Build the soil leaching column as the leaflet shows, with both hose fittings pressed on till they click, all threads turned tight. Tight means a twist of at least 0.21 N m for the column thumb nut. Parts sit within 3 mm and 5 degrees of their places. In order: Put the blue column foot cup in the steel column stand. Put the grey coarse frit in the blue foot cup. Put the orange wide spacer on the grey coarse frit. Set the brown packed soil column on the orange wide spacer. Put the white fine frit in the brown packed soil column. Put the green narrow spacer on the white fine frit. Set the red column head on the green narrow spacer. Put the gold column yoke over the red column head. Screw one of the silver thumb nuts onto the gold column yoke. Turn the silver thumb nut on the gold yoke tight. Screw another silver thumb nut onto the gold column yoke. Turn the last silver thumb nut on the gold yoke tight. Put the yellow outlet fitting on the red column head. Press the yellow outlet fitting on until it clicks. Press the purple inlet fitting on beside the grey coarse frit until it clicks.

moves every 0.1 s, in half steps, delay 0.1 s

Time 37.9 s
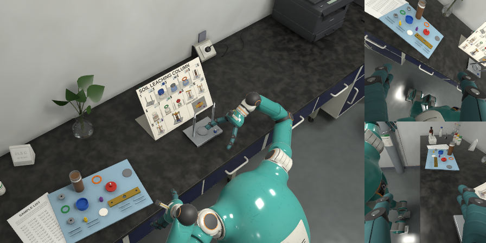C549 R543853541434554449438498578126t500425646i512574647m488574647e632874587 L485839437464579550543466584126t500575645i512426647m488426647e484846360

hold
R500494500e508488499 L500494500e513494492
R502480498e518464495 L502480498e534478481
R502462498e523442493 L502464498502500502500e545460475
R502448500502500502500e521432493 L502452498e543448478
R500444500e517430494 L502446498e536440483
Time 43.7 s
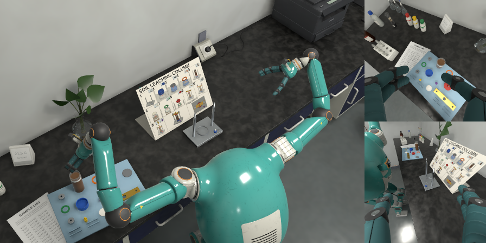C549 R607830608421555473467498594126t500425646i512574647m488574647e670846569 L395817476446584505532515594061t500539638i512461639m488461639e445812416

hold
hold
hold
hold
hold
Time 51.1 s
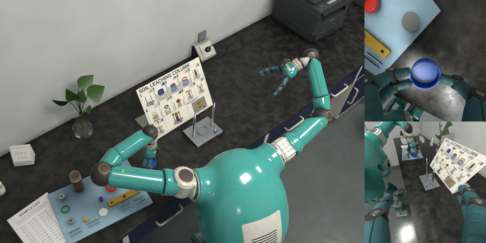C549 R607830608421555473467498594126t500425646i512574647m488574647e670846569 L467885525499600503528498596049t500534633i512467632m488469631e424816465

L618508562502496500500
L616508562502496500500e554492652
L618508564502496500500e571492645
L618508564502496500500e584498634
L616510564e593500618
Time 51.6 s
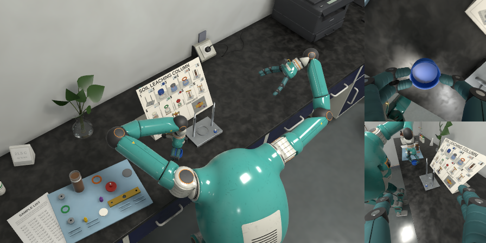C549 R607830608421555473467498594126t500425646i512574647m488574647e670846569 L503887544497600503524497597049t500534633i512467632m488469631e440814515

L614510567502498500500
L613508569502496502500
L607510570
L597512569504498499500
L578512564504500499500
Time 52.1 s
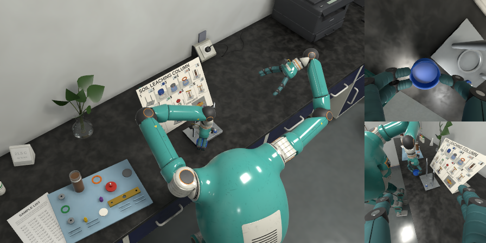C549 R607830608421555473467498594126t500425646i512574647m488574647e670846569 L533890562496600503521498598049t500534633i512467632m488469631e468817539

L558508552
L538506539
L519504523
hold
L500500502
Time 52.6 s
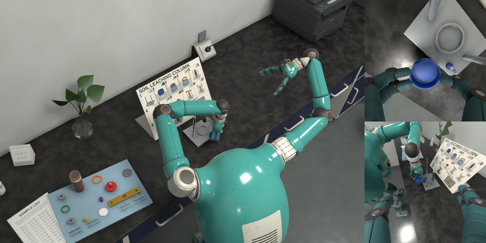C549 R607830608421555473467498594126t500425646i512574647m488574647e670846569 L545892573496600504521496598049t500534633i512467632m488469631e479820544

hold
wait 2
L496480503
L491456507
L488430512500498498500e492460487
L482416515
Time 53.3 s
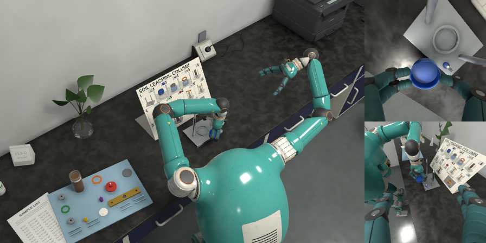C549 R607830608421555473467498594126t500425646i512574647m488574647e670846569 L543886574497600505521496598049t500534633i512467632m488469631e478815542

L477404519498496500500
L471404524498496500500
L461424536500496500500
L450454547500496498500
L458516546
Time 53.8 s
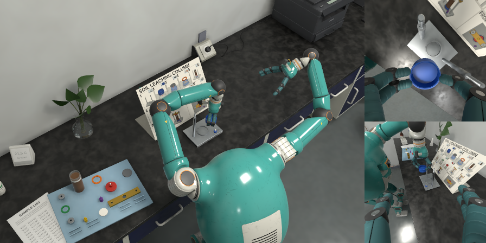C549 R607830608421555473467498594126t500425646i512574647m488574647e670846569 L535863581497600504518496598049t500534633i512467632m488469631e474807538

L473572538
L487602522
L495602511502502502500
L499596504
L499584504502504500500
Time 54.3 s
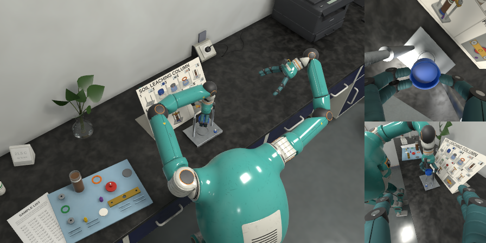C549 R607830608421555473467498594126t500425646i512574647m488574647e670846569 L530884588498600504518496598049t500534633i512467632m488469631e473820542

L497560507500506498500
L499540506
L499520504500502500500
hold
L500500500
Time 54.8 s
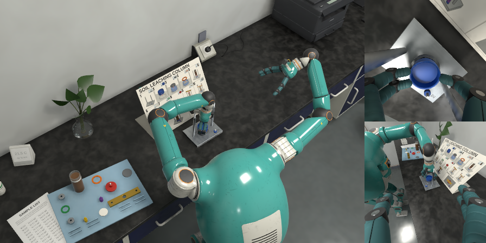C549 R607830608421555473467498594126t500425646i512574647m488574647e670846569 L530896590498600504521496598049t500534633i512467632m488469631e473826543

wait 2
L502508500
L504514501
L504516501
L502514502
L500510500
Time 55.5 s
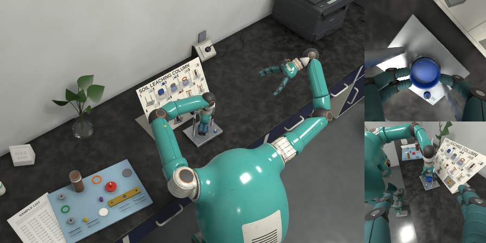C549 R607830608421555473467498594126t500425646i512574647m488574647e670846569 L530899590499600504521497598049t500534633i512467632m488469631e473828543

hold
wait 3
Lt500496499i500503500m500501500
Lt500501500i500501500m500501500
Lt500502502i500498502m500498500
Lt500503504i500497505m500497503
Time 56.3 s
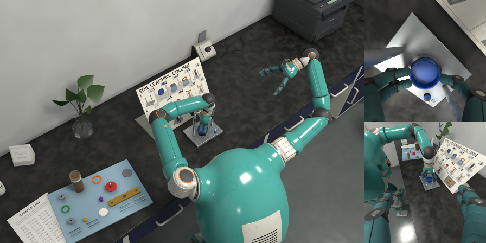C549 R607830608421555473467498594126t500425646i512574647m488574647e670846569 L530899590498600504521497598050t500535633i512466632m488469631e473828543

Lt500502504i500496505m500496503
Li500498503
Lt500499500i500500501m500497504
Lt500499498
L500488500t500500498
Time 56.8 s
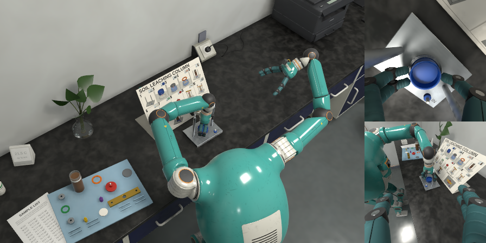C549 R607830608421555473467498594126t500425646i512574647m488574647e670846569 L530900590498600504521496598057t500537637i512463637m488464635e473828543

L500468498e502474498
L499442492498498500500
L495422482498496500500
L488408473500494500500
L477406467504492499500
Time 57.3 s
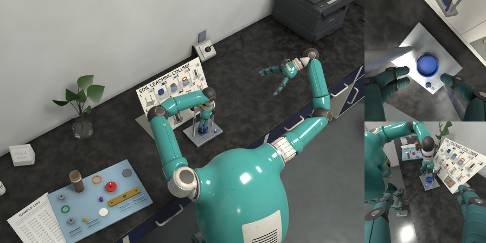C549 R607830608421555473467498594126t500425646i512574647m488574647e670846569 L529883586498600504518497598057t500538636i512463637m488463637e471818540

L461416465512492498500
L441434466524494499500
L427454472532494499500
L424474476534496499500
L420490477535498501500
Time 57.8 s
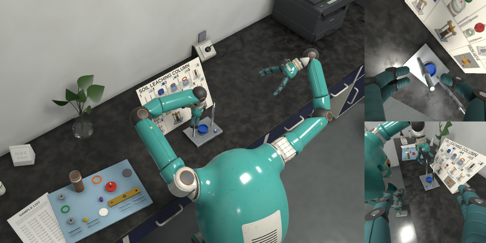C549 R607830608421555473467498594126t500425646i512574647m488574647e670846569 L513867579498596527512473596057t500538636i512463637m488463637e451808524

L418502475535500503500
L412508466533500505500e422510406
L409516456525500507500e431510401
L410522448516500510500e444512403
L415528439506500513500e455518409
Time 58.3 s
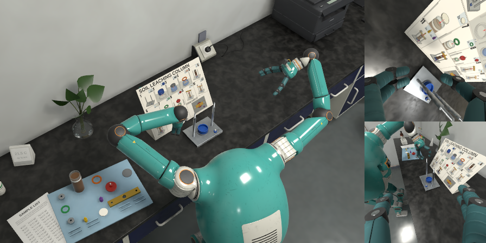C549 R607830608421555473467498594126t500425646i512574647m488574647e670846569 L492869571494586550514451586057t500538636i512463637m488463637e435810504

L420530437498500516500e466512416
L420534437494500515500
L436530448493500511500
L463520467495500507500
L482512484495500505500
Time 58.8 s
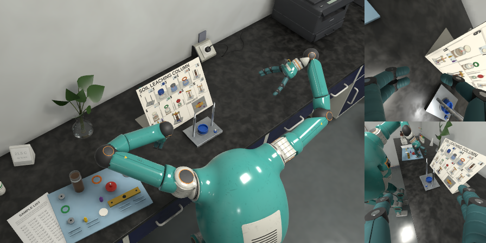C549 R607830608421555473467498594126t500425646i512574647m488574647e670846569 L471878555484586549520454587057t500538636i512463637m488463637e425814479

L486508490
L486508490496498503500
L486508490
L489508492496502501500e490530489
L491508491e484560490
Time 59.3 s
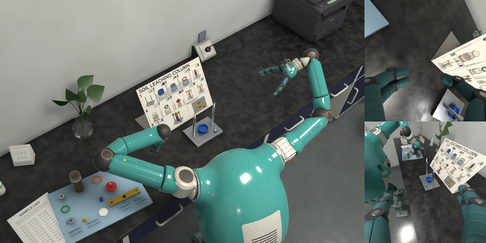C549 R607830608421555473467498594126t500425646i512574647m488574647e670846569 L468879553482587547521457588057t500538636i512463637m488463637e424815477

L486510488498498500500e484566488
L484508486498498502500e488552486
L484508488498500502500e492536483
L472516476492500501500e495518466
L447530455484502500500e503490437
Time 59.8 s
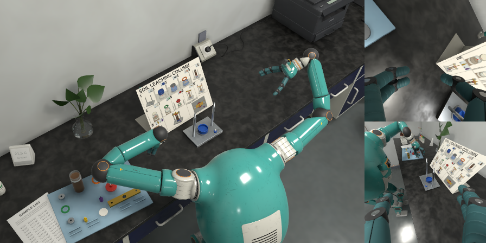C549 R607830608421555473467498594126t500425646i512574647m488574647e670846569 L463883548481588543521461590057t500538636i512463637m488463637e421829471

L431540439477502497500
L426544434471504494500
L427544438468504488500
L431540443467504484500
L436536448467504484500
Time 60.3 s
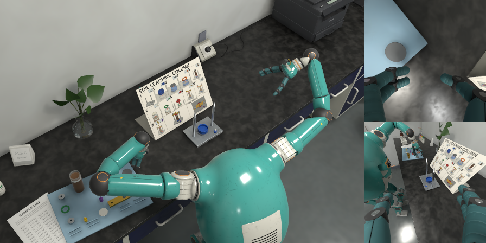C549 R607830608421555473467498594126t500425646i512574647m488574647e670846569 L446893533488597522522481596057t500538636i512463637m488463637e423823455

L445532455470504486500
L456526464476502489500
L470518474485502492500
L484510486491502495500
L493504495496500499500
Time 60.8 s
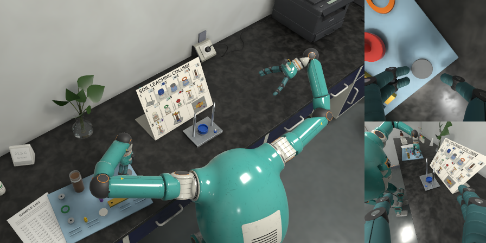C549 R607830608421555473467498594126t500425646i512574647m488574647e670846569 L435900523500600501524499597057t500538636i512463637m488463637e424822451

hold
hold
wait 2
L500506498t500496495i500505494m500505494
L500514498500500498500t500496498i500502500m500502500
L500518498t500496499i500503500m500503500
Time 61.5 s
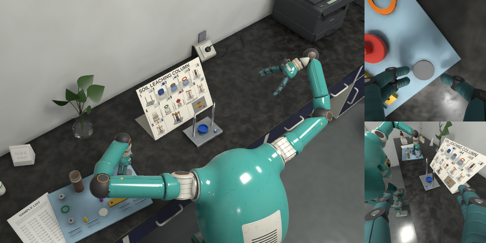C549 R607830608421555473467498594126t500425646i512574647m488574647e670846569 L434901522500600500524500597052t500536634i512466634m488466634e423822452

L500516498t500499497i500501497m500501497
L500516498t500499500i500502498m500502498
L500516500t500498501i500503498m500503498
L500516500t500501499i500500498m500500498
L498514500t500501500i500500499m500500499
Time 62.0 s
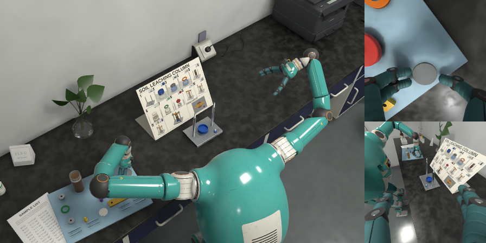C549 R607830608421555473467498594126t500425646i512574647m488574647e670846569 L434905522501600500524500597047t500533633i512468633m488468633e423824452

Lt500498499i500502499m500502499
Lt500494499i500505498m500505498
Lt500501499i500499499m500499499
L500504498i500498499m500498499
Lt500504500
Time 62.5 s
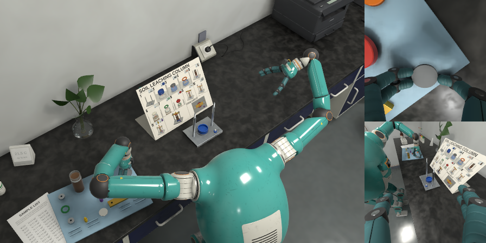C549 R607830608421555473467498594126t500425646i512574647m488574647e670846569 L434906522501600500524499597042t500530630i512471631m488471631e423824453

Lt500503500
hold
Lt500502500
Lt500497500i500504501m500504501
Lt500495500m500505500
Li500505500
Lt500495500i500505500m500505500
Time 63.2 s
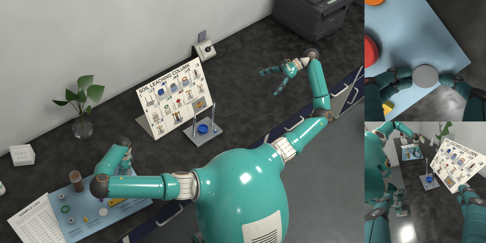C549 R607830608421555473467498594126t500425646i512574647m488574647e670846569 L434907522501600500524500597043t500531630i512470631m488471631e423824453

Lt500499500i500505500m500501500
Lt500498499i500501499m500502499
Lt500496499i500502499m500503499
hold
L500500500t500496499i500503499
L500490500
L500478500
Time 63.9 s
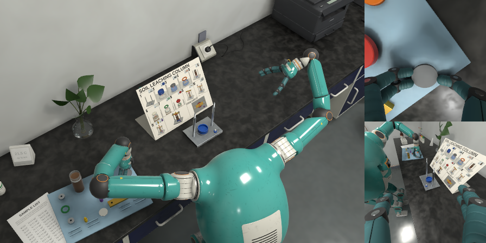C549 R607830608421555473467498594126t500425646i512574647m488574647e670846569 L434906522501600500524500597041t500529630i512471631m488472631e423824452

L498470502
L500472502
L500482500
hold
hold
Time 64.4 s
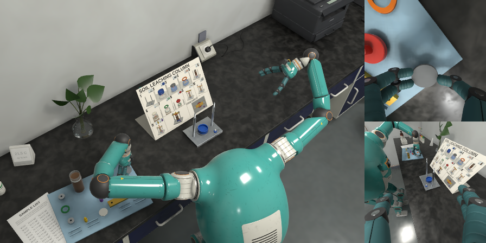C549 R607830608421555473467498594126t500425646i512574647m488574647e670846569 L434900522501600500524500597041t500529630i512471631m488472631e424822451

hold
L511484508
L525466519500498500500
L538448529
L549434535500496498500
L558426540500496498500
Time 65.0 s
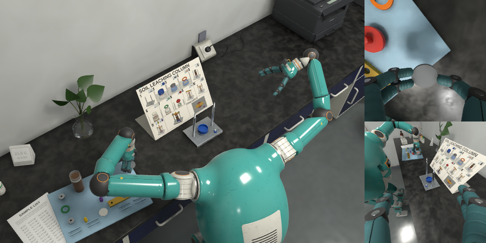C549 R607830608421555473467498594126t500425646i512574647m488574647e670846569 L442890528501600500522500597041t500529630i512471631m488472631e422824456

L561426544500496500500e493506562
L565428547500496500500e494506574
L568430549500496498500
L572436548500496498500
L576438552500496500500
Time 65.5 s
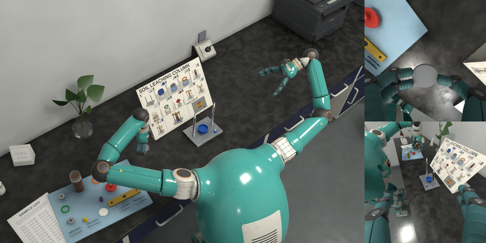C549 R607830608421555473467498594126t500425646i512574647m488574647e670846569 L457873538502600500519499598041t500529630i512471631m488472631e421826471

L578446554500496500500
L578450554e528486599
L580456553500496500500e537466592
L583460555e545460587
Re502500498 L585464557500496498500e552456580
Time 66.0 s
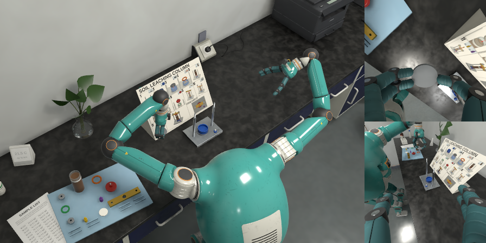C549 R607830608421555473467498594126t500425646i512574647m488574647e670846569 L481858554501600500516500599041t500529630i512471631m488472631e431820503

L585468557502496498500e560460578
L586472554502496500500e561474576
L588474554502496500500e568466569
L589482556e573460560
L587490558502496500500
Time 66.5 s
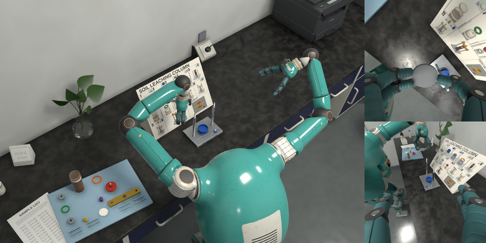C549 R607830608421555473467498594126t500425646i512574647m488574647e670846569 L505850569502600500512500599041t500529630i512471631m488472631e449810523

L587502558502496500500
L587516558502496500500
L576540554502496500500
L563562548502496500500
L542584537502496498500
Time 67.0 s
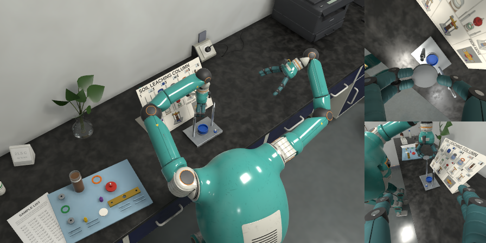C549 R607830608421555473467498594126t500425646i512574647m488574647e670846569 L525856583502600500508500600041t500529630i512471631m488472631e466810535

L524598527502496498500
L511604519502496500500
L504602514502496500500
L499596510
L497586508
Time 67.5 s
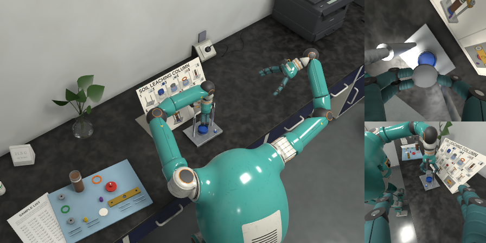C549 R607830608421555473467498594126t500425646i512574647m488574647e670846569 L530884589503600501504499600041t500529630i512471631m488472631e471827542

L497564507
L499542504500498498500
L498520502
L500506500
hold
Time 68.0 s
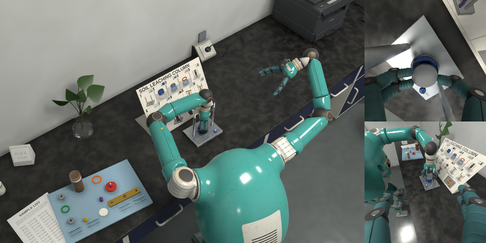C549 R607830608421555473467498594126t500425646i512574647m488574647e670846569 L530895590503600501503499600041t500529630i512471631m488472631e471832543

hold
hold
L498508500502500502500
L498516500504500501500
L498516500
L500510500
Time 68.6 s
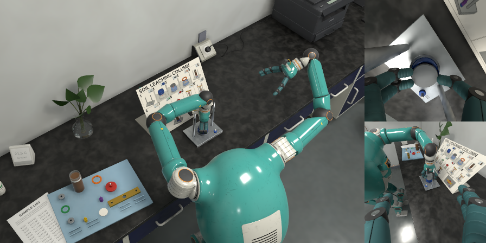C549 R607830608421555473467498594126t500425646i512574647m488574647e670846569 L529897590503600502503498600041t500529630i512471631m488472631e470833542

L502506500
hold
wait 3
Lt500498499i500501500m500502499
Lt500500499i500501500m500501500
Lt500502500i500498500m500498500
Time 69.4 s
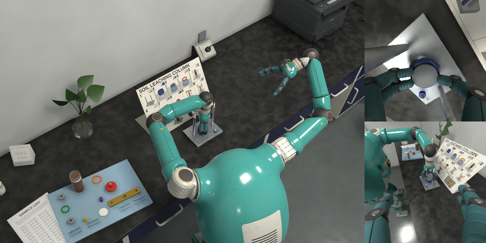C549 R607830608421555473467498594126t500425646i512574647m488574647e670846569 L529898590503600502503498600040t500530630i512472630m488472630e470834543

Lt500503500i500497500m500497500
Lt500503500i500496501m500496500
hold
Li500497502m500497501
Li500497502
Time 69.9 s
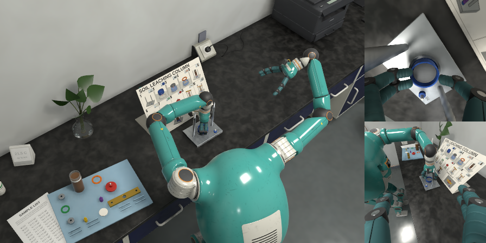C549 R607830608421555473467498594126t500425646i512574647m488574647e670846569 L530898590503600502503498600046t500533630i512470630m488470630e470834543

L500490498i500496502m500498501
L499472496m500498501
L499446492498500500500i500499500m500499500e497460494
L496422486496500503500i500501499e499452494
L491404479e490448487
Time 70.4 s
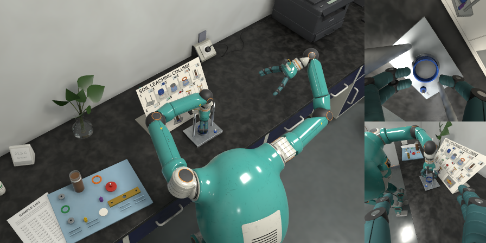C549 R607830608421555473467498594126t500425646i512574647m488574647e670846569 L529889589502600501504499600049t500533630i512467631m488468631e470827542

L484390472e483440480
L469386466506500501500
L452390462519498503500
L428416462533498503500
L404446463547496503500
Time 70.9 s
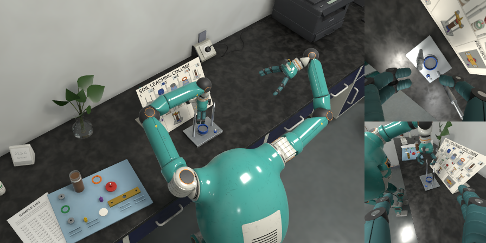C549 R607830608421555473467498594126t500425646i512574647m488574647e670846569 L522863582500600508503492600049t500533630i512468631m488468631e462814534

L385478460551496505500
L381500456548496507500
L384514452536496511500
L389520447520498513500e433514380
L391526443508498515500e449510382
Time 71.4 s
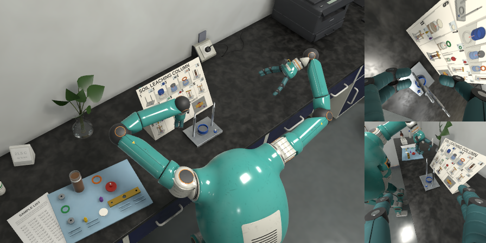C549 R607830608421555473467498594126t500425646i512574647m488574647e670846569 L490858570492586550502450587049t500533630i512468631m488468631e430813498

L393532440498496516500e462510390
L396536438492496515500
L398540438490496516500
L398546438490498516500
L400548437488498514500
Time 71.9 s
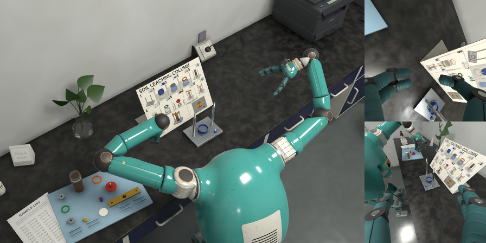C549 R607830608421555473467498594126t500425646i512574647m488574647e670846569 L461868554479585547507453588049t500533630i512468631m488468631e423817468

L402550437485498508500
L402550435482500505500
L402550435480502501500
L404548435477502495500
L402550435477502491500
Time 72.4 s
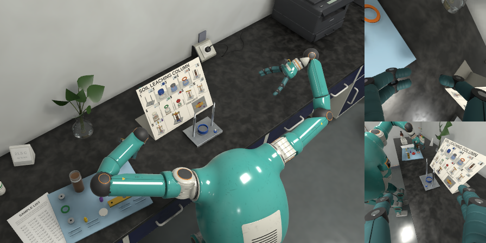C549 R607830608421555473467498594126t500425646i512574647m488574647e670846569 L437880538474590536509465593049t500533630i512468631m488468631e425817449

L402550435474502488500
L404548435471504484500
L406548437473504480500
L413544444475504479500
L427538452477504483500
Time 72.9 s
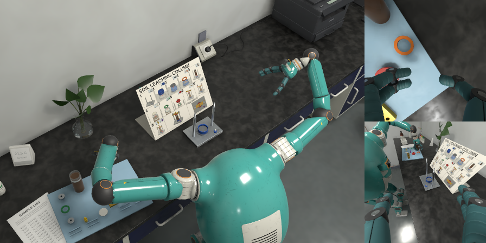C549 R607830608421555473467498594126t500425646i512574647m488574647e670846569 L409894519490599512509489599049t500533630i512468631m488468631e427817442

L444528463482504488500
L462520473489504492500
L478512485493502495500
hold
hold
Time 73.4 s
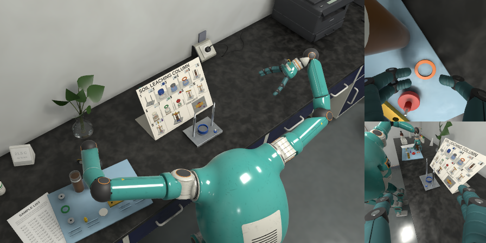C549 R607830608421555473467498594126t500425646i512574647m488574647e670846569 L398900512500600501511499599049t500533630i512468631m488468631e426819446

L500500500
hold
hold
L500516502500500498500
L501530504502500498500
L501534504
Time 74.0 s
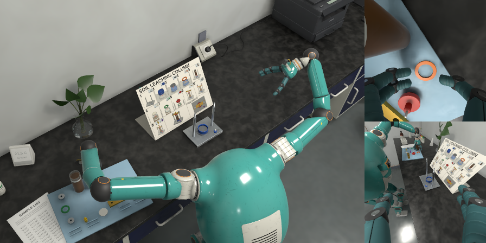C549 R607830608421555473467498594126t500425646i512574647m488574647e670846569 L398901512500600500511500599049t500533630i512468631m488468631e425819447

L500526502
L502514500
hold
hold
hold
